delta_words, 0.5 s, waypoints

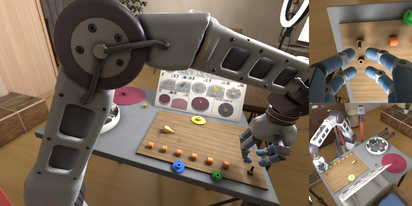R 315 341 328, 5 99 14, -94 0 33, 16, tips 18 -16 147, 18 16 147, -18 16 147, -18 -16 147. Base. Camera 1168, 2 48 88, 100 -5 0

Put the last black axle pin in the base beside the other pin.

R right 1 down 22 close 1t500499500i500500500m500500500r500500500 B500500500
